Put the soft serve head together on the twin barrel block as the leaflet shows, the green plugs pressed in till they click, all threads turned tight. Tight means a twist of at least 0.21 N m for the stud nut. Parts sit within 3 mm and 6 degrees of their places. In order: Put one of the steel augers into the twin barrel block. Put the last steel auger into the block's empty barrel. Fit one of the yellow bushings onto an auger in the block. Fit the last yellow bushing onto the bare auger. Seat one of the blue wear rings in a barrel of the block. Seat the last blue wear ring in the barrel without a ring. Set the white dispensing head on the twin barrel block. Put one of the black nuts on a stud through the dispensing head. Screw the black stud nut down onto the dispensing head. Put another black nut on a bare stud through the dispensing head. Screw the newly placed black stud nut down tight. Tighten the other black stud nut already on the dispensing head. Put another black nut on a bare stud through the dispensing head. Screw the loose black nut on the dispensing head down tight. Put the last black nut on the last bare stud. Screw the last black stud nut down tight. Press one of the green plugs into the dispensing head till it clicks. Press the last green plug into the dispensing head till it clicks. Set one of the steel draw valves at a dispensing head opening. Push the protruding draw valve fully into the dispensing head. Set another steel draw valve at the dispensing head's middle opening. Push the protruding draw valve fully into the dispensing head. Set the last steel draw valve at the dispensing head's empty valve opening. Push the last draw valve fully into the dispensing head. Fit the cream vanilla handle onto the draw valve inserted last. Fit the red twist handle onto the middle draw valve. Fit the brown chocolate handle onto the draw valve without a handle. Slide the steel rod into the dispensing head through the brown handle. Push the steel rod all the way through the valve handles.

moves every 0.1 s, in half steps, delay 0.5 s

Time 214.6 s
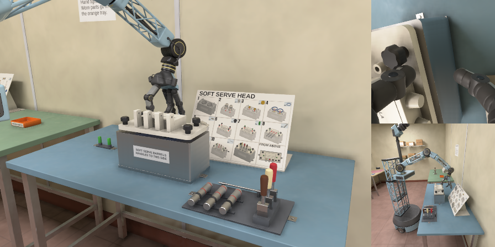C516 R468576561473593474565537566051t500464675i530625657m500538679r470624657e412446521

R468498539
R484498544t500502500
R502500542t500504499
R519500533t500504499
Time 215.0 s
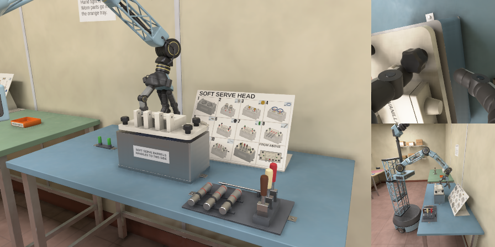C516 R461576558473593474565537566058t500457676i530625657m500538679r470624657e407441521

R533500523t500504499
R542500508t500505499
R548500492
R544502471t500503500
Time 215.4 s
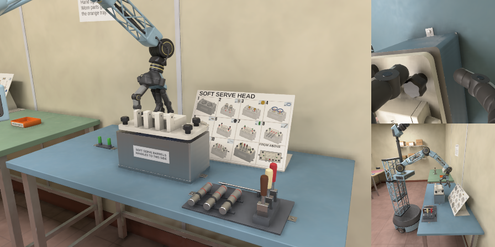C516 R457576567474593474565537566059t500456676i530625657m500538679r470624657e405444523

R541502453
R522500462
R506498480t500496501
Rt500496501
